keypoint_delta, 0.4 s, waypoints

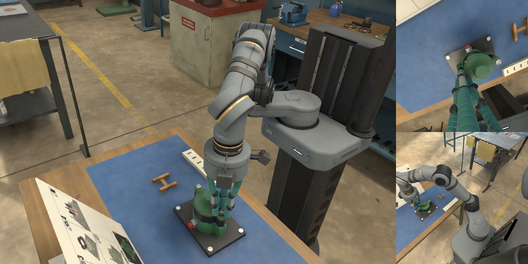R 72 610 516, 0 100 0, -79 0 62, 19. Base. Camera 1580, 1 59 81, 100 -2 0

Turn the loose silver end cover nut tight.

R500500500507499532493499468 B500500500
